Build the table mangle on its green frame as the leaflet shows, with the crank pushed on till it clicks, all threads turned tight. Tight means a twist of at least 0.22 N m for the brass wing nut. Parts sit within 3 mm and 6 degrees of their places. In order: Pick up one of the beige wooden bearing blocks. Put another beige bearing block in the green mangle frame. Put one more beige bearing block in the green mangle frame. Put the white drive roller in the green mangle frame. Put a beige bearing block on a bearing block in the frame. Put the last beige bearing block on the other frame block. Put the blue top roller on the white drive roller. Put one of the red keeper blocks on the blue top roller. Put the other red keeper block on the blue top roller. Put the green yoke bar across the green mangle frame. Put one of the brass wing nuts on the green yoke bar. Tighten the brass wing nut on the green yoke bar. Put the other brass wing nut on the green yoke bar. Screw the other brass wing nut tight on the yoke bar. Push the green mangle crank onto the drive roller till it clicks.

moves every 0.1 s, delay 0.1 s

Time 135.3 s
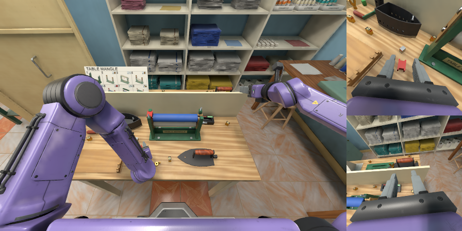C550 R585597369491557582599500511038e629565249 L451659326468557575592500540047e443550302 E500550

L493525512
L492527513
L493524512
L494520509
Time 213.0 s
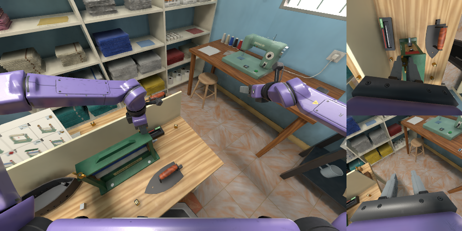C550 R585597369491557582599500511038e629565250 L464623327500600499527499404017e399538285 E500550

L498500501500507500500
L499500500500498500500 B500500500
hold
hold
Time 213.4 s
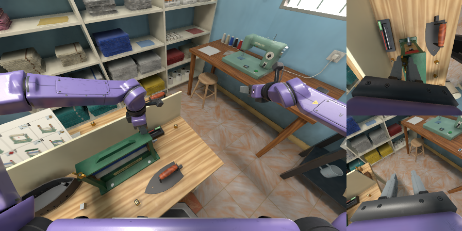C550 R585597369491557582599500511038e629565249 L465623327500600499523499403017e399538285 E500550

hold
hold
L499500500500499500513
hold
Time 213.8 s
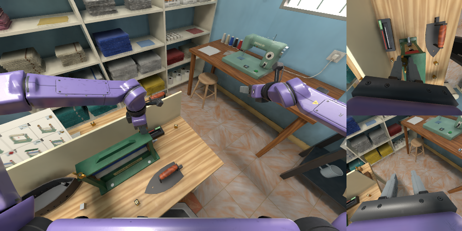C550 R585597368491557582599500511038e629565249 L465623327500600499525499403027e399538285 E500550

hold
hold
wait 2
L500486500
L498473499
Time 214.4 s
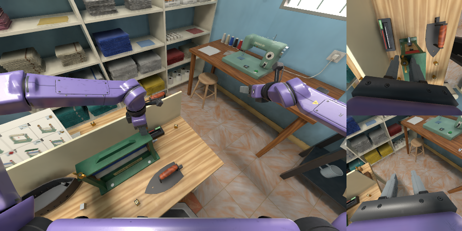C550 R585597368491557582599500511038e629565249 L465622327500600499526499403030e399538284 E500550

L488465494501499499500
L475468487501498498504
L459479479501497498500
L447490474501497497500
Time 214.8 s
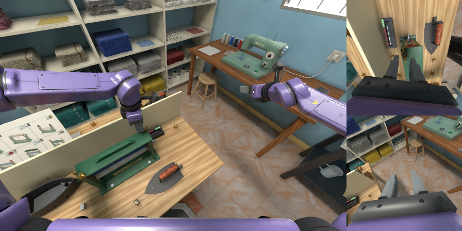C550 R585597368491557582599500511038e629565249 L457611323502600501527500404034e390535275 E500550

L441499470501497497500
L440502469501497496505
L441503468501497496500e448559439
L442504468502498497500e454584440
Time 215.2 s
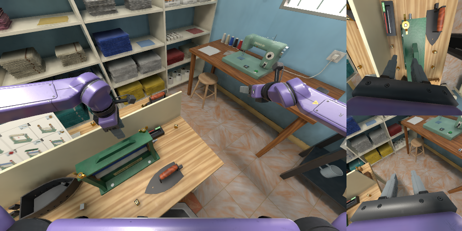C550 R585597368491557582599500511038e629565249 L437611313507600503531500405039e372547255 E500550

L442505468502498497500
L442507468501497498500e483608443
L442508467500497497500e500596443
L441509466500496498503e511572440
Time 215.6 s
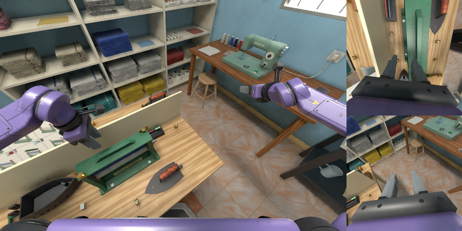C550 R585597368491557582599500511038e630565249 L418613303512599506533502406039e364583235 E500550

L441510465500496498500
L441511464500496499500
L441512463500497499500
L441513463500497499500
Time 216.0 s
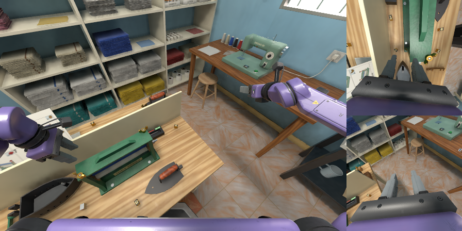C550 R585597369491557582599500511038e629565249 L400616293515599507537501407042e370599214 E500550

L442513464500497499500
L442514464500497498500
L442514464501498498500
L442515464501498498500
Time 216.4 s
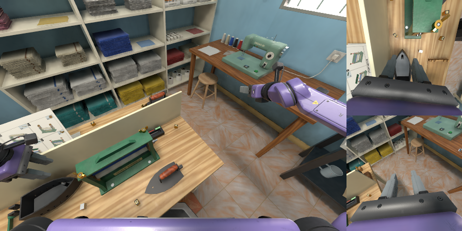C550 R585597369491557582599500511038e629565249 L381620281518598509540501408042e378600198 E500550

L443517465501497498500
L443520466501496498500e514499481
L445526468501496498500
L447531470501495497500
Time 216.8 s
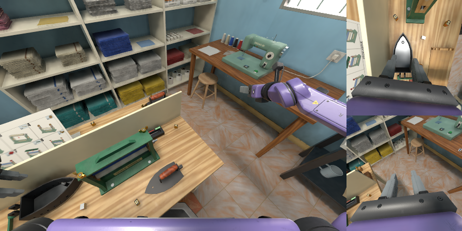C550 R585597369491557582599500511038e629565249 L362626269521597512543502410042e384600190 E500550

L449537473501494496500
L451541475502494496500
L454545478502493496500
L456548480502493496500
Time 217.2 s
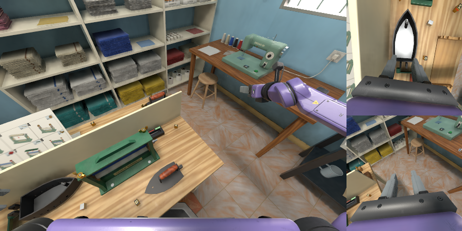C550 R585597368491557582599500511038e629565249 L345638260525595515549501413042e385602190 E500550

L458549482502493495500e495514516
L461547484502493496500
L470538488502494497500
L480528491
